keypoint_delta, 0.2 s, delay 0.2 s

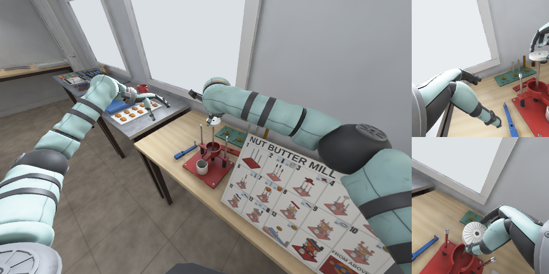R 25 308 470, -31 92 25, 63 0 77, 33, tips 12 7 105, 13 68 105, 5 38 52. L -204 301 531, 49 86 -11, -48 17 -86, 81, tips 13 9 103, 20 -87 105, 5 -88 106. Base. Head 14 35. Camera 1409, -1 65 76, 100 2 0

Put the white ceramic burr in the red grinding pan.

R500528500509501512491501489t501516498i501486498m500500500 L500500500t500501500i500498500m500499500 B500500500 E500500
